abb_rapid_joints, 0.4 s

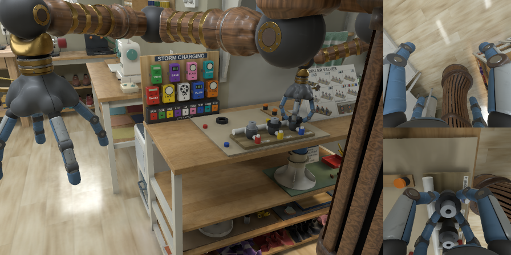R joints 94 86 -116 124 72 -71 -81, 436 -505 93, 0 0 -100, -42 91 0, 62, tips 0 -39 179, 43 0 179, 0 42 178, -38 1 179. L joints -5 88 84 123 -92 -96 61, 376 624 327, -1 0 -100, 100 -1 -1, 195, tips 0 110 179, 110 0 179, 0 -110 179, -110 0 179. Torso joints 376. Camera -231 768 639, 68 -60 -41, -66 -75 0
T_ROB_R: MoveAbsJ [93.6,86.1,-116.0,123.5,71.6,-70.6,-80.8], vmax, fine, tool0;
T_ROB_R: g_MoveTo 61.9;
T_ROB_R: Set_thumb [0.0,-39.3,179.0];
T_ROB_R: Set_index [43.4,-0.1,178.7];
T_ROB_R: Set_middle [-0.1,42.2,178.3];
T_ROB_R: Set_ring [-38.2,0.5,179.3];
T_ROB_L: MoveAbsJ [-4.9,88.3,83.7,123.0,-92.1,-96.2,61.2], vmax, fine, tool0;
T_ROB_L: g_MoveTo 195.4;
T_ROB_L: Set_thumb [0.0,109.7,178.9];
T_ROB_L: Set_index [109.8,0.0,178.8];
T_ROB_L: Set_middle [0.0,-109.8,178.8];
T_ROB_L: Set_ring [-109.8,0.0,178.8];
Set_torso [375.5];

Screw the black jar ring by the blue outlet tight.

T_ROB_R: MoveAbsJ [96.2,80.0,-112.4,123.8,68.5,-77.5,-37.8], vmax, fine, tool0;
T_ROB_R: g_MoveTo 44.9;
T_ROB_R: Set_thumb [0.0,-26.8,175.1];
T_ROB_R: Set_index [29.7,-0.2,173.7];
T_ROB_R: Set_middle [0.0,28.7,174.4];
T_ROB_R: Set_ring [-25.1,-0.6,173.7];
T_ROB_L: MoveAbsJ [-4.9,88.3,83.8,123.0,-92.0,-96.2,61.2], vmax, fine, tool0;
